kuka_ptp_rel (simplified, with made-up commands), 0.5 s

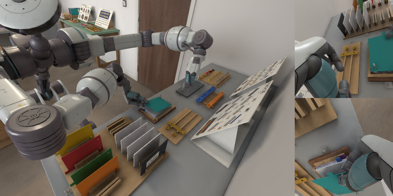R joints 125 1 -96 120 -135 84 100, 565 302 59, 87 45 -21, -25 1 -97, 0, tips 23 50 153, 26 67 155, 9 56 79. L joints 130 75 -81 87 120 -81 -54, 713 488 161, 0 0 -100, -38 93 0, 12, tips 24 -35 133, 26 -81 135, 8 -54 93. Torso joints 273. Base. Camera 948 -196 584, -47 63 -62, 77 64 6

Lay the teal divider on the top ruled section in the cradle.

R: PTP_REL {A1 0.75, A2 0.08, A3 0.89, A4 -1.13, A5 4.37, A6 -0.38, A7 -1.10}
R: SET_thumb({thumb_x -0.5, thumb_y -9.1, thumb_z 1.3})
R: SET_index({index_x -0.2, index_y 9.1, index_z 1.4})
L: GRIP(11.9)
